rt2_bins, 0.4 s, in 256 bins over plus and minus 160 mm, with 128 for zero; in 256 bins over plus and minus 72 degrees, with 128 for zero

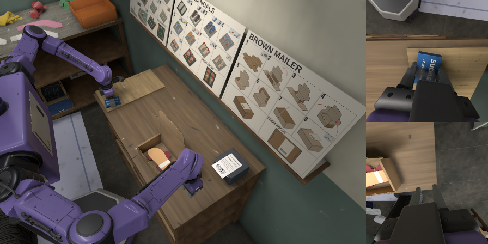R 538 -343 992, 0 0 -100, 23 -97 0, 29. L 384 381 846, 0 1 -100, 4 100 1, 51. Base. Camera 375 -688 1884, 24 57 -78, 92 -40 -1

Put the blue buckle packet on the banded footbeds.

0 128 128 128 128 128 128 177 128 125 170 128 128 127 143 128 128 128
